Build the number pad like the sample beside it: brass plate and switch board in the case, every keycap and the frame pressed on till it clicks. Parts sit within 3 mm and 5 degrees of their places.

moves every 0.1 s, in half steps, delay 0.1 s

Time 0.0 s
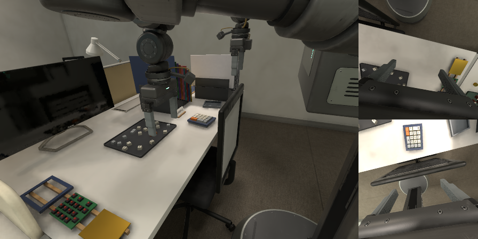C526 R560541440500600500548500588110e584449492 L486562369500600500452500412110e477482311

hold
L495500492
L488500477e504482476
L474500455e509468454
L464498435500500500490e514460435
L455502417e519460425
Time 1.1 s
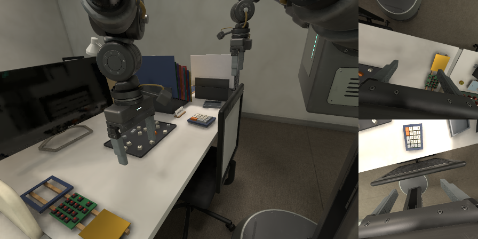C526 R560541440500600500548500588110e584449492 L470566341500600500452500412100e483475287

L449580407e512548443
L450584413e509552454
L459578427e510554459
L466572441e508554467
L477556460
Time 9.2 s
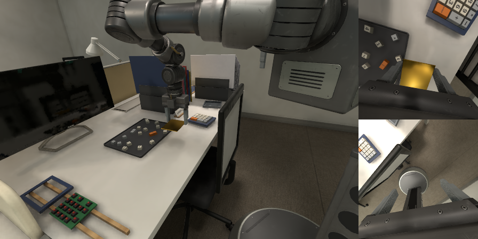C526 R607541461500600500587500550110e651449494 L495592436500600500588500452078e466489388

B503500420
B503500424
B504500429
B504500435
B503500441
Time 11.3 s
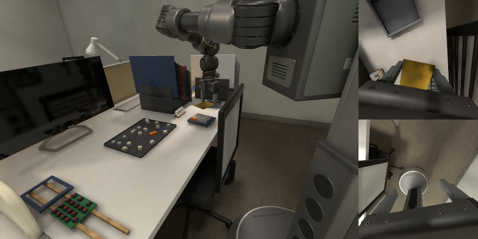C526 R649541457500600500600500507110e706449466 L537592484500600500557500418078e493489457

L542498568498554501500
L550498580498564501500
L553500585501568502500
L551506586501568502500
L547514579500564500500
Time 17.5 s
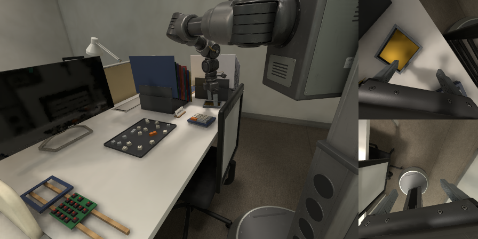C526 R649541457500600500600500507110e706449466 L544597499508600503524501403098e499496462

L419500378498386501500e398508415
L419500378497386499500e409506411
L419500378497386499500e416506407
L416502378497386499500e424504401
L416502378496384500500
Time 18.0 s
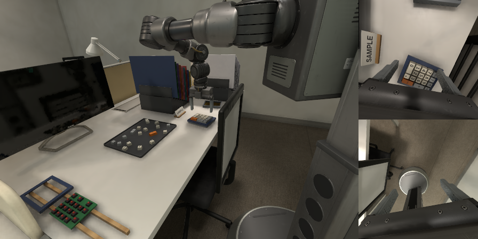C526 R649541457500600500600500507110e706449465 L524596470503600507593500464098e474498440

L416500378497384499500
L418500379497386499500
L416502378497386499500
L418502379497384499500
L418502379497386499500
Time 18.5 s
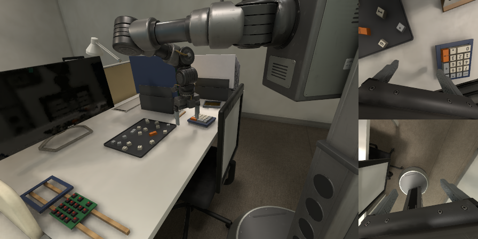C526 R649541457500600500600500507110e706449465 L503597440497600505582499557098e458500410

L418500379499386498500
L419500378499386498500
L418500377499386498500
L416500378499386498500
L416500378499386498500
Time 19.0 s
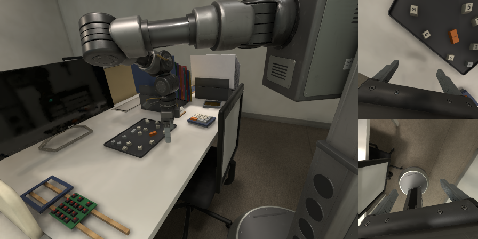C526 R649541457500600500600500507110e706449465 L483597411496600501499499600098e454501366

L416500378499386498500e560496342
L418500379500388500500
L418502379502386499500
L418500379500388500500e563492404
L416500378500386500500e561498417
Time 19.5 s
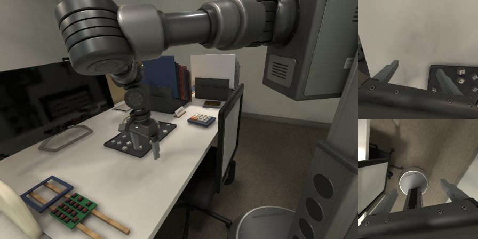C526 R649541457500600500600500507110e706449466 L462597381499600499417500556098e468499329

L418500379501388502500e552504437
L418500379501386502500e543506452
L419500381501388502500
L423502388500394500500e515496486
L427502395500402500500e503496498
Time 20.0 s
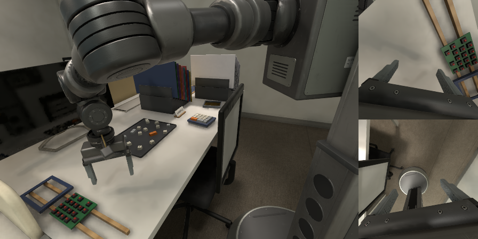C526 R649541457500600500600500507110e706449466 L442597352501600500407500463098e480500314

L440500415501420502500
L454500434499436503500
L471504457499458503500
L482502476498476501500
L493500488
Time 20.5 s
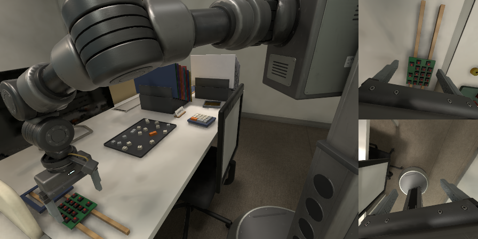C526 R649541457500600500600500507110e706449466 L428597332500600501449501414098e480501314

L498500497500498500500
L500500500
hold
hold
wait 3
L500498500
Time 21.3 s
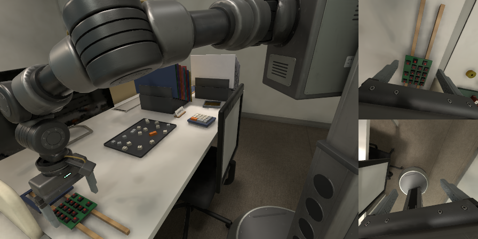C526 R649541457500600500600500507110e706449466 L427598330500600501452501412098e480501314

L498498501
hold
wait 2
L501510502
L501522502
L501534502
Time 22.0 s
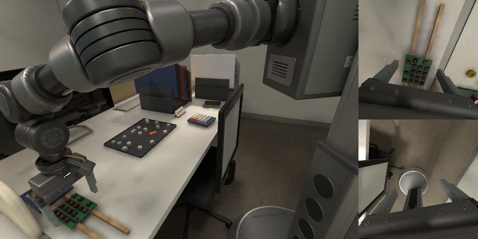C526 R649541457500600500600500507110e706449466 L427598331500600501452501412098e479502315

L500538500498500501500
L500528500
L502516499
hold
hold
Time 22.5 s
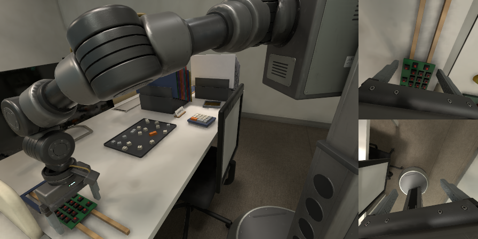C526 R649541457500600500600500507110e706449466 L427605331500600500452500412098e479506316

hold
L500500500500500500474
hold
hold
hold
hold
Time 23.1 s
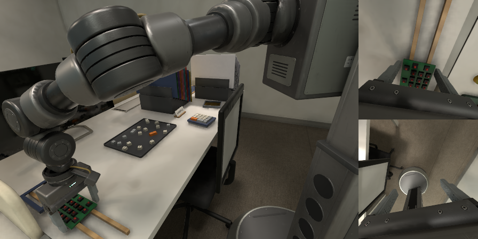C526 R649541457500600500600500507110e706449466 L428605331500600500452500412078e479506316

hold
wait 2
L500474500
L502452503500504500500
L513444518500518500500
L529452539500536500500
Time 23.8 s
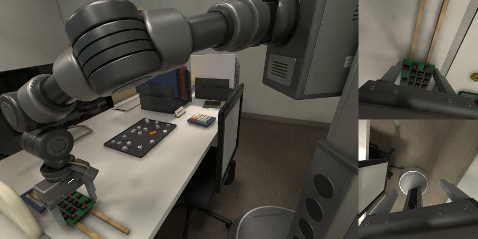C526 R649541457500600500600500507110e706449466 L427601331500600500451500413078e479503315

L547468567500562500500
L561484589502584499500
L572496608502600499500e494484506
L580498617500608500500e485492517
L585500621500614500500
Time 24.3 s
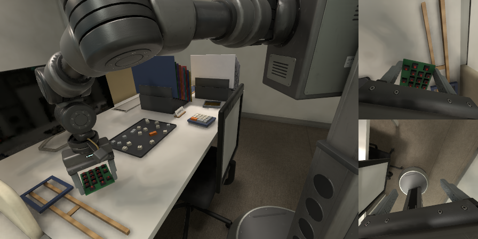C526 R649541457500600500600500507110e706449466 L439594348500600500413500451078e480495314

L585498621499614498500
L584500622501614497500e448496563
L584500622502614499500e443502575
L582500621502614499500e441510587
L584500620500614500500e436514609
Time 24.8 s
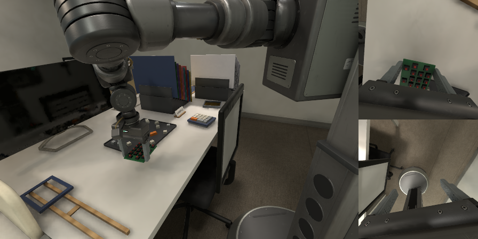C526 R649541457500600500600500507110e706449465 L460594377500600500410500544078e470494326

L584498622500612500500e436518627
L582498621500612500500e442520645
L582498621500612500500e450520661
L584500620499612498500
L585500621499614498500
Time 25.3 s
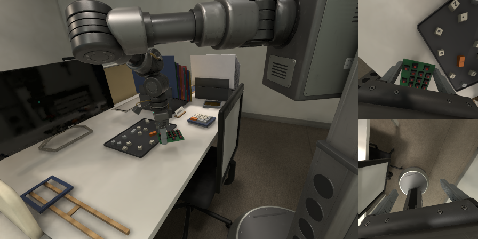C526 R649541457500600500600500507110e706449466 L480594407499600500486500599078e455498358

L585500621501614497500
L584498620502612499500
L585498621502614499500e534510679
L584498622501612502500
L584498622500612500500e559492662
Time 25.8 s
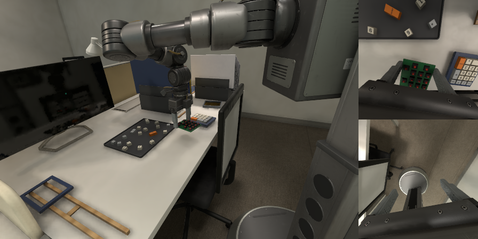C526 R649541457500600500600500507110e706449465 L501594436500600500574500567078e456503403

L585498621502614499500e572488649
L584498620502614499500e580484636
L583498618502614499500
L584498620502614499500
L585500621502616499500
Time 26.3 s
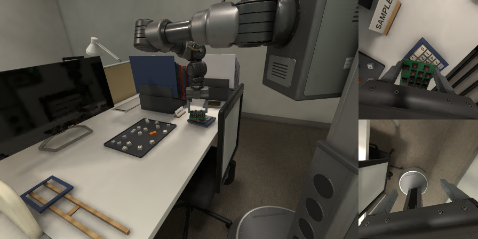C526 R649541457500600500600500507110e706449466 L522594465500600500598500478078e473501439

L584498620501614502500
L582498621501614502500e611484591
L581498619500612500500e617478582
L577502612502608499500e618486568
Re501500502 L572506604502600499500
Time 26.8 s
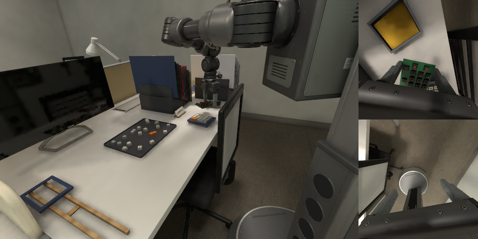C526 R649541457500600500600500507110e706449466 L542594495500600499537499407078e499498462

L557516584503582501500
L543522565503564501500
L528514544503542501500
L518514524500526500500
L506510510
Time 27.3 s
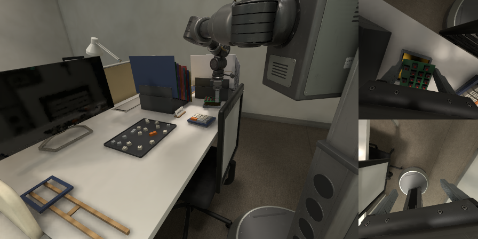C526 R649541458500600500600500507110e706449466 L556597515500600500474501403078e522499472

L502504503500504500500
hold
hold
hold
hold
hold
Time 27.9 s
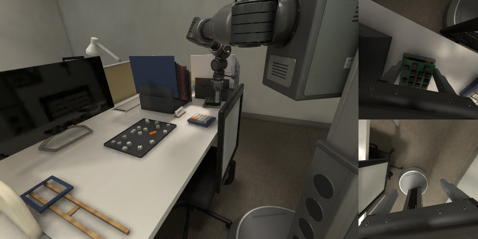C526 R649541457500600500600500507110e706449466 L557599516500600500469500405078e525500472

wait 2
L499506498493500493500
L498512497486500485500
L496516498484500486500
L498514501489500490500
L499508503494500494500
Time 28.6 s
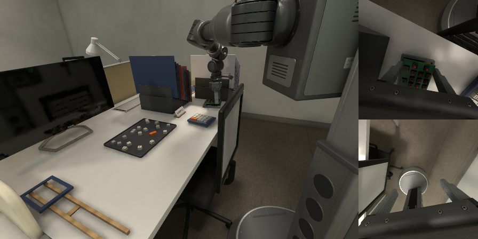C526 R649541457500600500600500507110e706449466 L557601516508599492469495405078e525503472

L500504504
L499504503504500500500
L500508500509500499500
L496508500510498496500
L494506501507498496500
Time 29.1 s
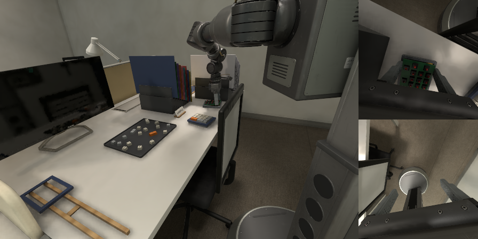C526 R649541457500600500600500507110e706449466 L557603516510599494469497405078e525505472

hold
hold
hold
L500500500501500502510
hold
L500500500500500500500
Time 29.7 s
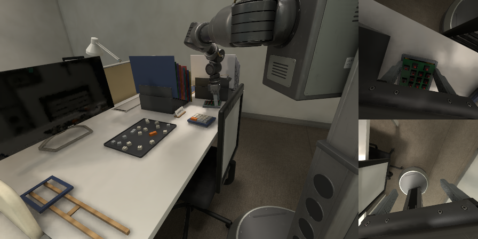C526 R649541457500600500600500507110e706449466 L556604516512599496469500405078e521505471

hold
hold
hold
L500492500502500503500
L500478500504500510500
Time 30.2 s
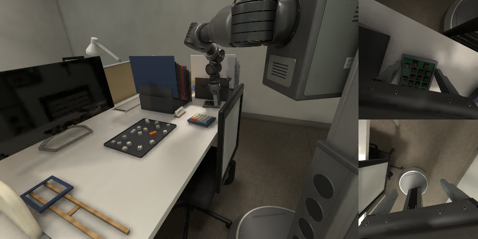C526 R649541457500600500600500507110e706449466 L556604516512599496469500405088e522505471

L500474500505500511500
hold
hold
L500500500
hold
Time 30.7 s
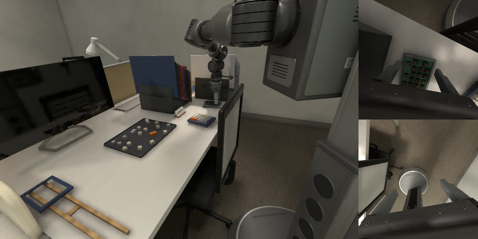C526 R649541457500600500600500507110e706449466 L556600516506600499469501405088e522502471

L500498500
L500494500
L498488497
L485486483
L467484466500500500460
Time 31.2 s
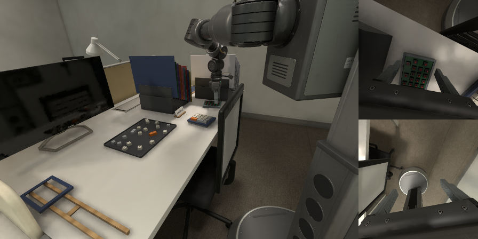C526 R649541457500600500600500507110e706449466 L556599516506600499469500405088e522501471

L444490441498500501460
L425494422498500501460
L410498405500498500460
L404498400500490500460e383484429
L403500393500470500472
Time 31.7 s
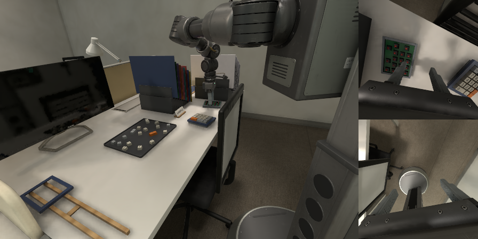C526 R649541457500600500600500507110e706449466 L542597502506600499470500405052e502498463

L403502393498450501500
L403500393499438503500
L401500394499434503500
L402500396499434503500
L402500396498434501500
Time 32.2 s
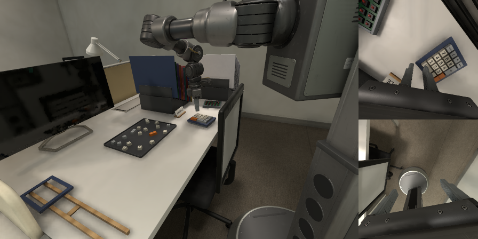C526 R649541457500600500600500507110e706449466 L518597476505600501509501400024e475497441

L404500395498434501500
L404500395498434501500
L403500393497434502500
L402500396497434502500
L402500396498434501500
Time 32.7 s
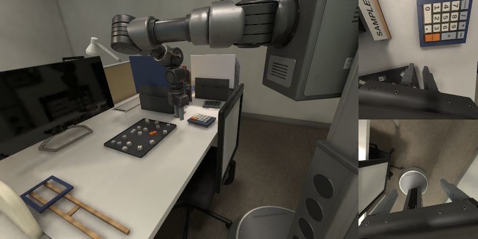C526 R649541457500600500600500507110e706449466 L494597451503600502561500421024e457499408

L401500394498434501500
L403500393498434501500
L405500397497436502500e507514361
L407504400497438502500
L416508411498442501500
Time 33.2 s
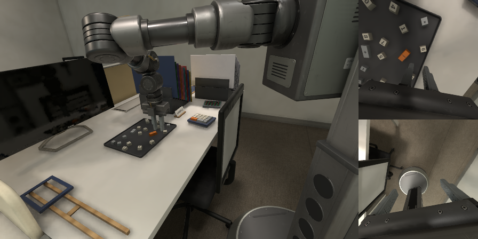C526 R649541457500600500600500507110e706449466 L470597425501600502594500465024e453501372

L429514424498452501500
L445516442498464501500
L464516461498476501500
L479512478498486501500
hold
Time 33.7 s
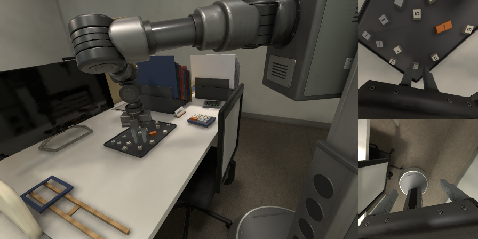C526 R649541457500600500600500507110e706449466 L454600408500600501600500502024e457503354

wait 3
L500500500
hold
hold
L501508497500502500500
L502518496500504500500
L501526497e499506506
